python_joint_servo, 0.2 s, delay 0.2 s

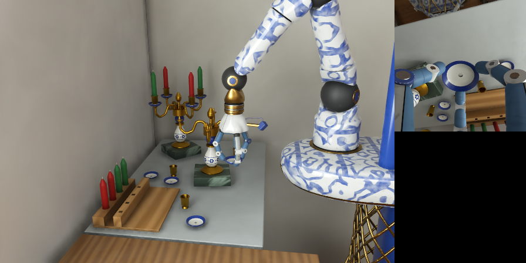R joints -58 20 -42 131 23 36 -51, 378 113 962, 1 0 -100, 66 75 0, 52, tips 0 -33 146, 29 17 146, -30 17 146. Torso joints 587. Base. Camera 258 1178 1395, 21 -93 -30, -98 -21 -3
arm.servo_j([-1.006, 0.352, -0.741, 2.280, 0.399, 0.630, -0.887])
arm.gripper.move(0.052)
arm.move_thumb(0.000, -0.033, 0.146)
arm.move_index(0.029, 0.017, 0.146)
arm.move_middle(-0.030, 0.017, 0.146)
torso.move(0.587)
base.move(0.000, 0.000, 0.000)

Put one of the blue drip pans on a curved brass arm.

arm.servo_j([-1.016, 0.229, -0.867, 2.011, 0.172, 0.984, -0.777])
arm.gripper.move(0.037)
arm.move_thumb(0.000, -0.024, 0.144)
arm.move_index(0.018, 0.010, 0.143)
arm.move_middle(-0.017, 0.010, 0.142)
